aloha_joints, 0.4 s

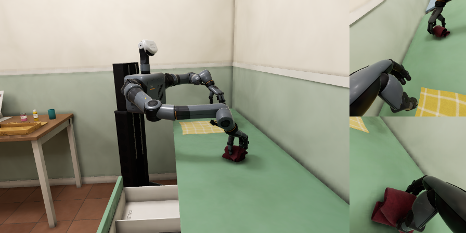R joints 59 44 -47 61 93 -63 -42, 718 -209 847, 0 1 -100, 52 86 1, 64, tips 17 6 123, 27 87 125, 6 87 124, -13 40 67. L joints 31 86 -27 143 63 -69 52, 485 188 987, 0 0 -100, -96 28 0, 44, tips 17 -16 123, 26 -77 124, 6 -77 125, -13 -40 67. Torso joints 592. Base. Camera 947 -1328 1338, -44 86 -26, 89 45 -4
[0.549, 1.495, -0.464, 2.494, 1.102, -1.202, 0.909, 0.46, 0.017, -0.016, 0.123, 0.026, -0.077, 0.124, 0.006, -0.077, 0.125, -0.013, -0.040, 0.067, 1.036, 0.764, -0.813, 1.058, 1.619, -1.094, -0.739, 0.67, 0.017, 0.006, 0.123, 0.027, 0.087, 0.125, 0.006, 0.087, 0.124, -0.013, 0.040, 0.067, 0.592, 0.000, 0.000, 0.000]

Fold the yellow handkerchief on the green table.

[0.547, 1.495, -0.464, 2.494, 1.101, -1.201, 0.910, 0.46, 0.017, -0.016, 0.124, 0.026, -0.077, 0.124, 0.006, -0.077, 0.125, -0.013, -0.040, 0.067, 1.075, 0.815, -0.818, 1.116, 1.642, -1.132, -0.688, 0.67, 0.017, 0.006, 0.123, 0.027, 0.087, 0.125, 0.006, 0.087, 0.125, -0.013, 0.040, 0.066, 0.592, 0.000, 0.000, 0.000]
